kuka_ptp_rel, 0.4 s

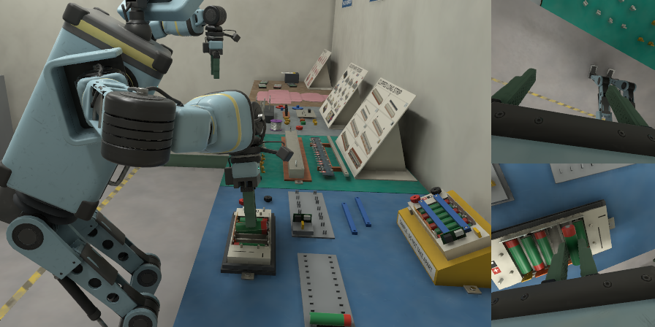R joints 129 78 -109 136 73 -95 72, 362 -391 868, 5 -30 -95, -25 -93 28, 17. L joints 34 106 16 115 114 -101 29, 365 447 1070, 0 0 -100, 0 -100 0, 110. Torso joints 376. Base. Camera 220 -1155 1257, 16 93 -32, 99 -16 2

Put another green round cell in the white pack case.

R: PTP_REL {A1 -1.22, A2 -0.52, A3 -0.44, A4 -0.19, A5 -1.16, A6 0.88, A7 0.69}
R: GRIP(11.1)
L: PTP_REL {A1 0.00, A2 -0.13, A3 -0.10, A4 -0.07, A5 -0.12, A6 -0.02, A7 -0.10}
